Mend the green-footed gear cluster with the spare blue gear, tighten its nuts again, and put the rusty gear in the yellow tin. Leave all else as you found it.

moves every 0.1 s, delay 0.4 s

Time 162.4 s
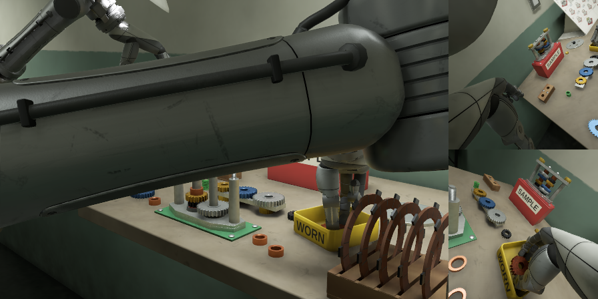C513 R538569426500600500534500594039t514523634i526578635m506577635r489546560e526504317 L456527515500600500408500461104t509510633i525388635m506387635r489387631e361529512

Rt500499500i500501500m500501500
Ri500501500m500502500
hold
R500499499t500501500
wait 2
Rm500499500
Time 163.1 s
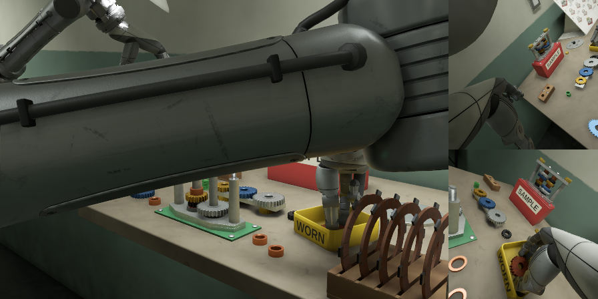C513 R538569426500600500534500594044t514520634i526580635m506580636r489546560e526504317 L456527515500600500408500461104t509510633i525388635m506387635r489387631e361529512

R499496499
R499491499
R499484499m500501500r500500501
R499477499m500501500r500498505
R500478499r500499506
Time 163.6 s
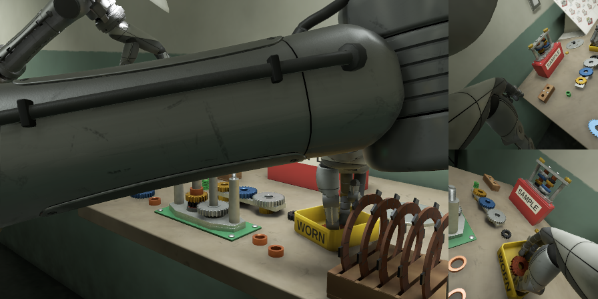C513 R538569426500600500534500594043t514521634i526580635m506580636r489546560e526504317 L456527515500600500408500461104t509510633i525388635m506387635r489387631e361529512

R500488498r500499506e501506500
Rr500499506e503516500
R497491501t500497500i500503500m501503500
R489472506t499495500i500506500m501506500r500499503e498493508
R479461512500501500500
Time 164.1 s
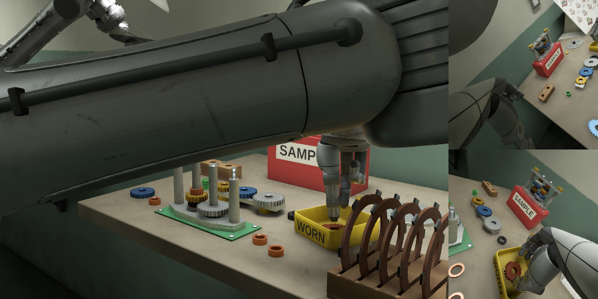C513 R538561426501600500534500594043t514521634i526580635m506581636r489545565e525500317 L456527515500600500408500461104t509510633i525388635m506387635r489387631e361529512

R470464518m500503500
R463472522500501500500
R460479524500501500500
R459483526500501500500
R458487526500501500500
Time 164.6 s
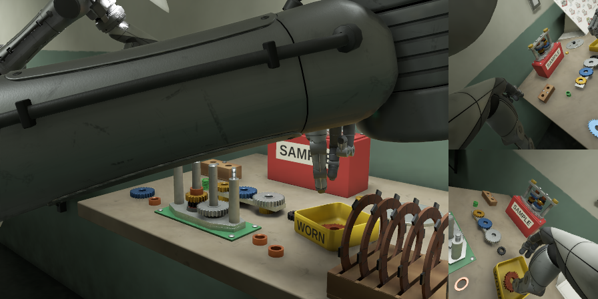C513 R530547432500600500535500594054t513516634i526586635m507586636r489543571e524497321 L456527515500600500408500461104t509510633i525388635m506387635r489387631e361529512

R457491526
R457494527500501500500
R457496527
R456498527501501500500e480490537
R456501526501501500500e478491537
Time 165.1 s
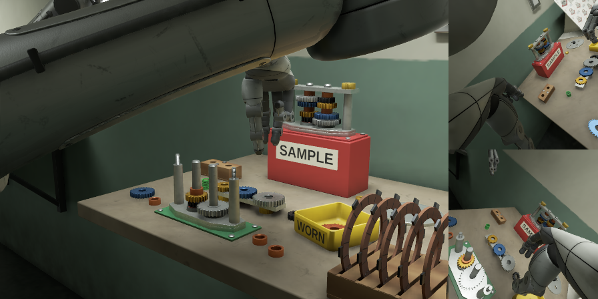C513 R508539447500600500537500593054t513516634i526586635m507586636r489543571e517487338 L456527515500600500408500461104t509510633i525388635m506387635r489387631e361528512

R456504526e477495537
R457507526501501500500
R458511526
R459515525500501500500
R460520524500501500500
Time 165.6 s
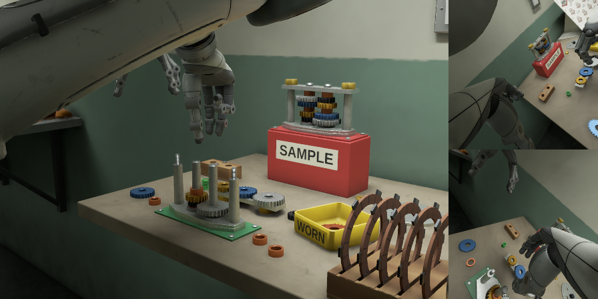C513 R484540462500600500539500592054t513516634i526586635m507586636r489543571e506482358 L456527515500600500408500461104t509510633i525388635m506387635r489387631e361528512

R464526522501501500500
R470533518501501500500
R478535512501501500500
R488530506501501500500
R496521501501501500500
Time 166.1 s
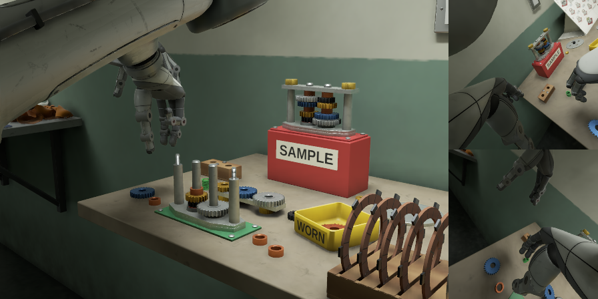C513 R463550477500600499541501591054t513516634i526586635m507586636r489543571e492484377 L456527515500600500408500461104t509510633i525388635m506387635r489387631e361528512

R499510499
R499504499e502510502
hold
hold
hold
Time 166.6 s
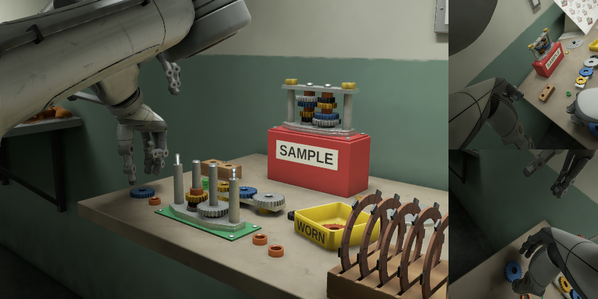C513 R457563481500600500542500591054t513516634i526586635m507586636r489543571e488490384 L456527515500600500408500461104t509510633i525388635m506387635r489387631e361528512

R499505497
R498511497
R498513498
R499512498t500503500i500498500m500498500
R499508498t501506500i500495500m500495500
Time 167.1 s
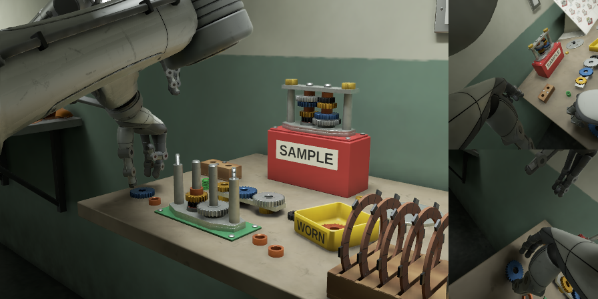C513 R456565481500600500542500591054t513516634i526586635m507586636r489543571e488493384 L456527515500600500408500461104t509510633i525388635m506387635r489387631e361528512

Rm500495500
Rt500502500i500499500m500499500
Rt500506499i499497499m500497499r500500499
Rt501510498i499495499m500495498r500500497
Rt501511498i499494499m500494498
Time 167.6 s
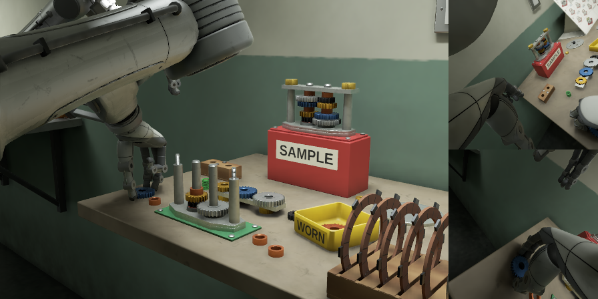C513 R456570481500600500542500591045t514521634i526582635m507582636r489543571e488495385 L456527515500600500408500461104t509510633i525388635m506387635r489387631e361528512

Rt500510498r500500497
Rt500509498m500495499r500500497
Rt500509498r500500497
Rt500509499i500495500r500501497
Rt500509498r500501497
Rt500510498i500494499m500494499r500501497
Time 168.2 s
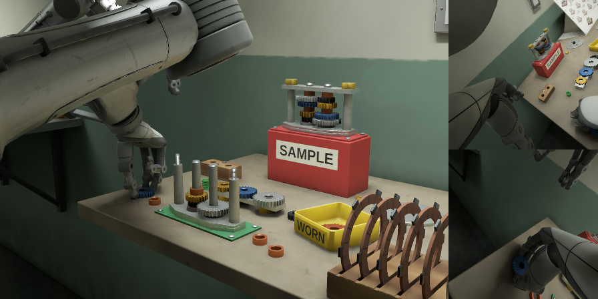C513 R456571481500600500542500591040t514524634i525580635m507580635r489543567e488495385 L456527515500600500408500461104t509510633i525388635m506387635r489387631e361528512

Rt500510498r500501497
R500494499t500510498
R500488498t500511498r500501498
R501478497500503500500t500511498r500502499
R503468494500505500500t500511498
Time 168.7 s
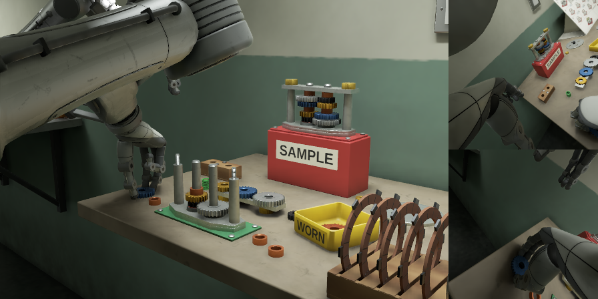C513 R456570481500600500542500591039t514524634i526579635m507580635r489544563e488495385 L456527515500600500408500461104t509510633i525388635m506387635r489387631e361528512

R510460488500506500500t500511498
R517456481500506500500t500511498
R524459474500507500500t500511498
R528465469500507500500t500511498
R531471466500506500500t500511498
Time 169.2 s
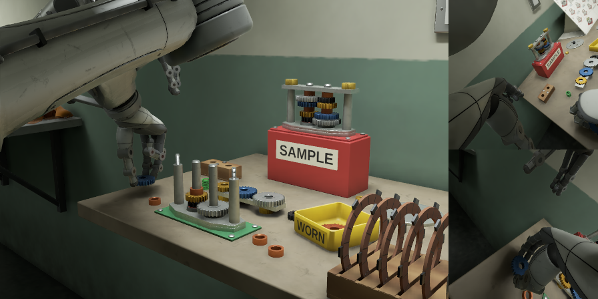C513 R457560479500600500547500589039t514524634i526579635m507580635r489547560e489487381 L456527515500600500408500461104t509510633i525388635m506387635r489387631e361528512

R533476463499506500500t500511498
R535481462499506500500t500511498
R536484461499506500500t500511498
R536488460499507500500t500511498
R535493461499507500500t500511498
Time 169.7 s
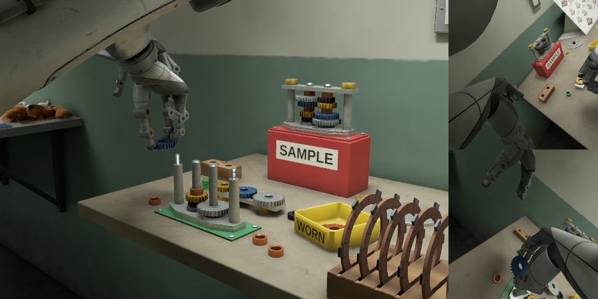C513 R472541464500600501557499582039t514524634i526579635m507580635r489547560e499476364 L456527515500600500408500461104t509510633i525388635m506387635r489387631e361528512

R528499469499506500500t500511498
R520504478499506500500t500511498
R510504489t500511498
R503503496t500511498
Rt500511498
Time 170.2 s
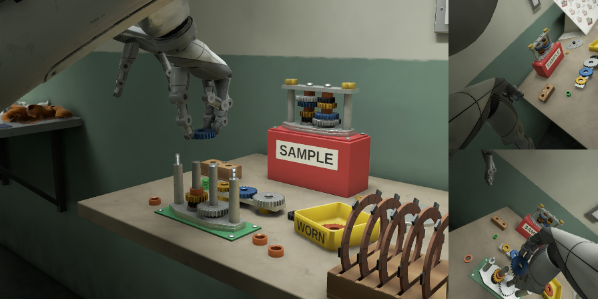C513 R489535445500600501566500576039t514524634i526579635m507580635r489547560e508472346 L456527515500600500408500461104t509510633i525388635m506387635r489387631e361528512

Rt500511498
Rt500511498
Rt500511498
Rt501511498
Rt501511498
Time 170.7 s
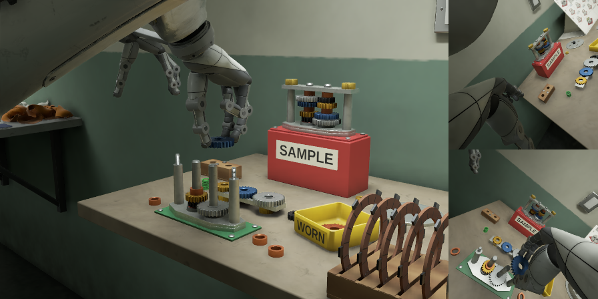C513 R494537440500600500569500572039t514524634i526579635m507580635r489547560e510473341 L456527515500600500408500461104t509510633i525388635m506387635r489387631e361528512

R499501499t501511498
R495510503t501511498
R491520507t501511498
R492521505t501511498
R496517501t501511498
R499508498t501511498
Rt501511498
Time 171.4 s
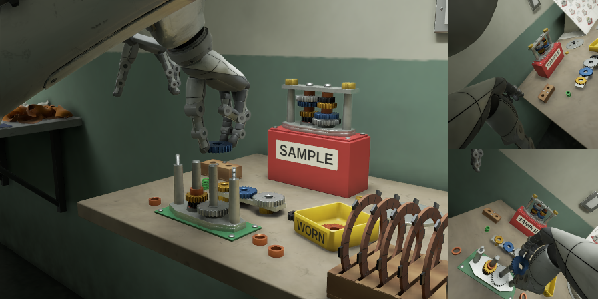C513 R492542442500600500569500572039t514524634i526579635m507580635r489547560e510475344 L456527515500600500408500461104t509510633i525388635m506387635r489387631e361528512

Rt501511498
Rt501511498
R500500499t501511498
R500506499t501511498
R500513499t501511498
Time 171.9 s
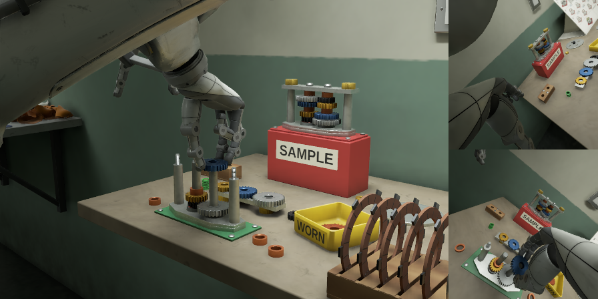C513 R491547442500600500569500572039t514524634i526579635m507580635r489547560e510477346 L456527515500600500408500461104t509510633i525388635m506387635r489387631e361528512

R500519498t501511498
R500521498t501511498
R499521499t501511498
R500520499t501511498
R500515498
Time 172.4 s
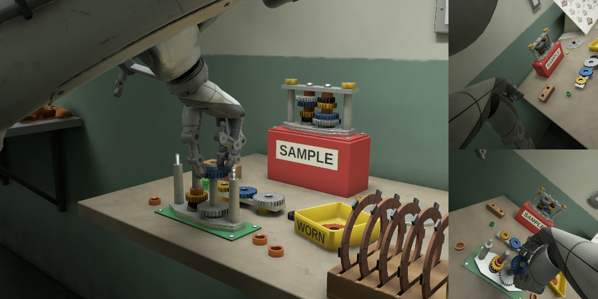C513 R492552442500600500569500572039t514524634i526579635m507580635r489547560e511480347 L456527515500600500408500461104t509510633i525388635m506387635r489387631e361528512

R499509498
R499504499
hold
hold
R500499498501501500500t501508499i499496500m500496499
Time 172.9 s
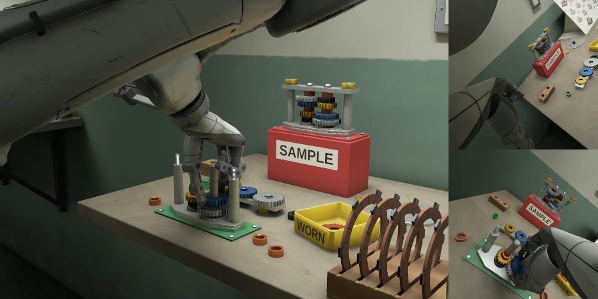C513 R492562442500600500569500572039t514524634i526579635m507580635r489547560e512485349 L456527515500600500408500461104t509510633i525388635m506387635r489387631e361528512

Rt500503500i500499500m500499500
Rt500499500i500501500m500501500
hold
Rt500499500i500501500m500501500
Ri500501500m500501500
Rt500497500i500503500m500503500
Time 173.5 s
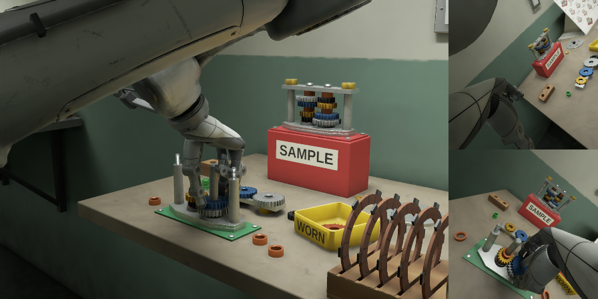C513 R492562442500600501570500571041t514523634i526579635m507580635r489547560e512485349 L456527515500600500408500461104t509510633i525388635m506387635r489387631e361528512

Rt499494500i500505500m500505500r500498503
Rr500497507
Rr500497507
Rr500499506
R499496499t500499500r500500504
